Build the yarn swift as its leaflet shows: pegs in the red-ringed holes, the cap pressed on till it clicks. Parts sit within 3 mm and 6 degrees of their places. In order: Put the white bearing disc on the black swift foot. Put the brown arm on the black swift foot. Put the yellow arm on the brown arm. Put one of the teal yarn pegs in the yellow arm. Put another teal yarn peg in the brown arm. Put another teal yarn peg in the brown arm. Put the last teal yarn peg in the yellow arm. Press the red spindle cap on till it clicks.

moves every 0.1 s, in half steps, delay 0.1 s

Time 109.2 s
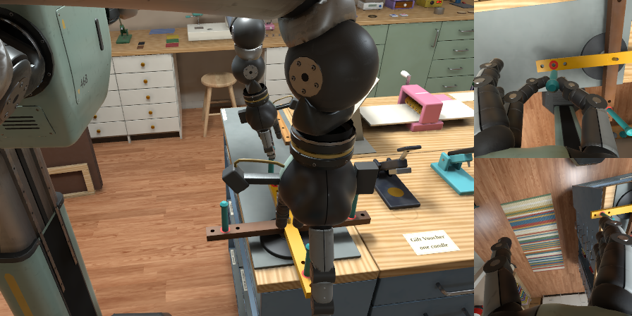C533 R521585323500600500498500600126t500425645i523574647m500574647r477574647e456497292 L523630451526597499495500400007t500513644i523422645m500489646r477414642e492529518

hold
hold
hold
hold
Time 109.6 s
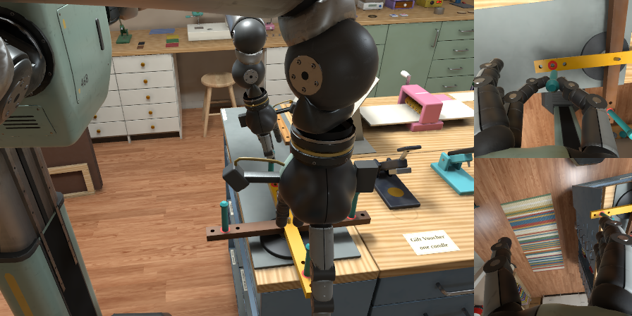C533 R521585323500600500498500600126t500425645i523574647m500574647r477574647e456497292 L523631451526597498495500400007t500513644i523422645m500489646r477414642e492530518

hold
L498500504
hold
hold
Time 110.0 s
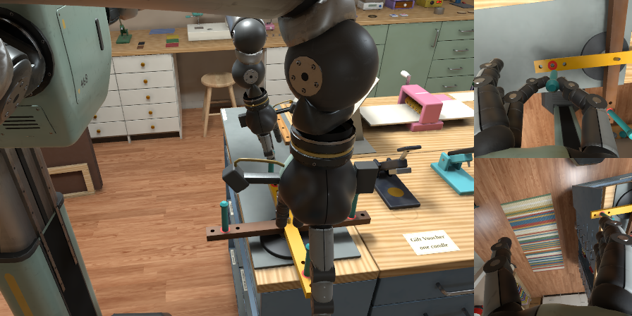C533 R521585323500600500498500600126t500425645i523574647m500574647r477574647e456497292 L523631451526597498495500400007t500513644i523422645m500489646r477414642e492530519

hold
L501498503501500498500
L506500501503500499500
L509500500504500500500
L509502500506500501500
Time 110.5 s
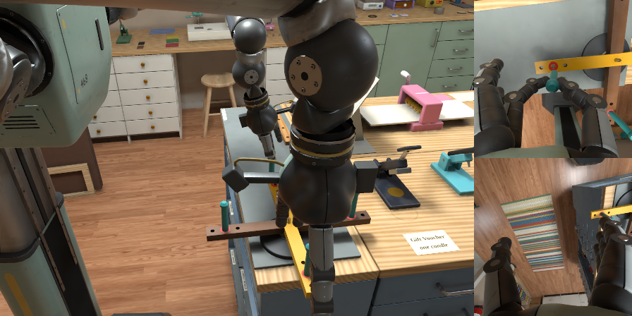C533 R521585323500600500498500600126t500425645i523574647m500574647r477574647e456497292 L524632451526597500495501400007t500513644i523422645m500489646r477414642e493530517

L508502502
L508502502504500502500
L506502501504500502500
L502506501e506500487
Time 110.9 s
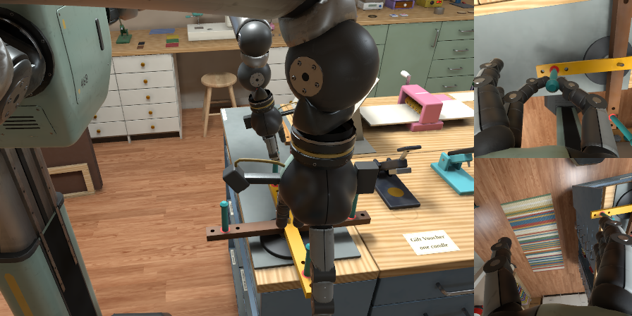C533 R521585323500600500498500600126t500425645i523574647m500574647r477574647e456497292 L526632451525597503495504400007t500513644i523422645m500489646r477414642e494530514

L497510501e503502493
L497510501
L497510501
L499510502
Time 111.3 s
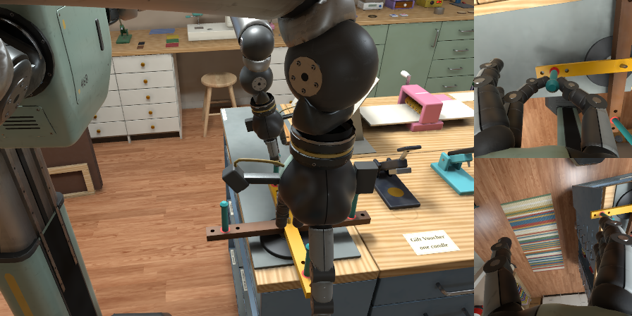C533 R521585323500600500498500600126t500425645i523574647m500574647r477574647e456497292 L526635451525597503495505400007t500513644i523422645m500489646r477414642e495530513

L498510504
L496510503
L497510501
L497508501
